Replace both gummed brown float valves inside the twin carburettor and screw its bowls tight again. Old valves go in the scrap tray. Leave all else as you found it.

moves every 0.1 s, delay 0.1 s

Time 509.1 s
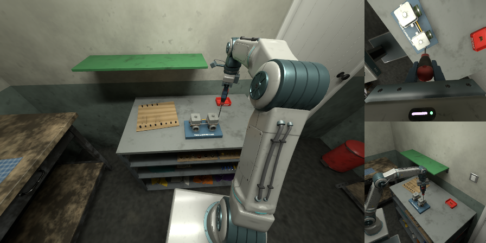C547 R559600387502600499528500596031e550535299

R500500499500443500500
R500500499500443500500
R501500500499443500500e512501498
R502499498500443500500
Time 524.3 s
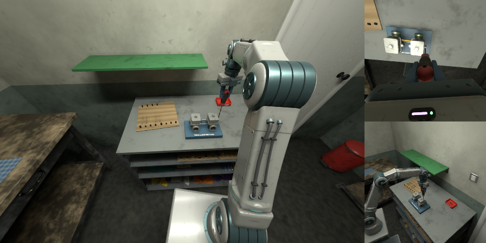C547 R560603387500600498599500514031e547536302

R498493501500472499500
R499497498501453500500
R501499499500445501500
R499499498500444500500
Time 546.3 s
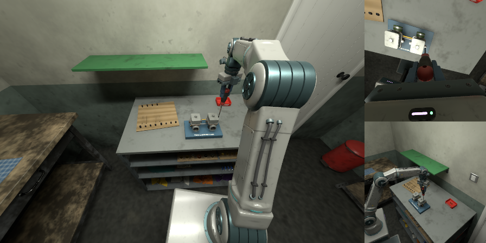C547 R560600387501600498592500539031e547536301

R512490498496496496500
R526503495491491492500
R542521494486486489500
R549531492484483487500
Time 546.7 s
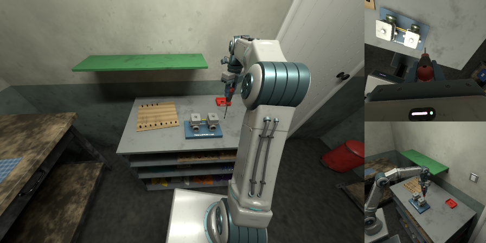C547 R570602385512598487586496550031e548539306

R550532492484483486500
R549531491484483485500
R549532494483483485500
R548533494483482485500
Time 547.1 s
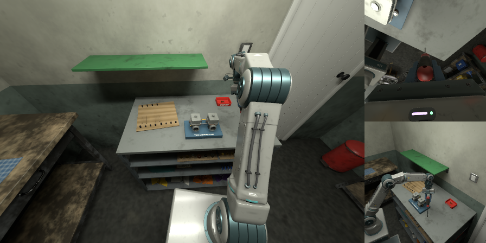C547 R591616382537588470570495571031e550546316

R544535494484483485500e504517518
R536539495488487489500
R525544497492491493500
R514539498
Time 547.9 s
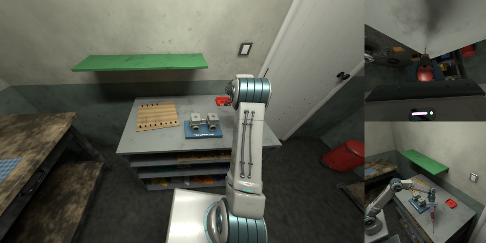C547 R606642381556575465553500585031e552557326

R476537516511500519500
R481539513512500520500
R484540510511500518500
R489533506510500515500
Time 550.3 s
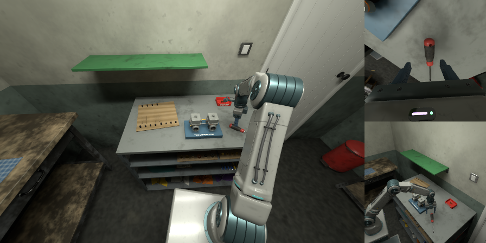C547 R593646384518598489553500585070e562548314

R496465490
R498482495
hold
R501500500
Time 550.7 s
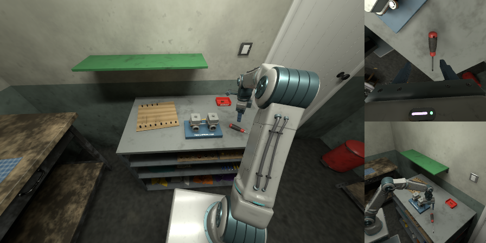C547 R592636381518598489553500585070e560543309

hold
hold
hold
hold
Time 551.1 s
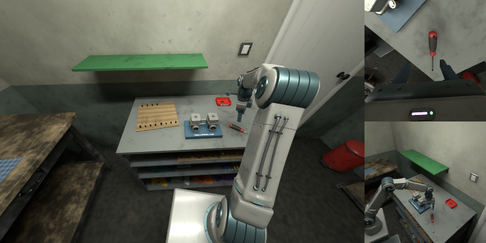C547 R592636381518598489553500585070e560543309

hold
hold
hold
hold
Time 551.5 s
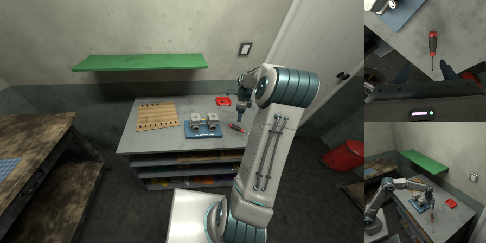C547 R592636381518598489553500585070e560543309

done
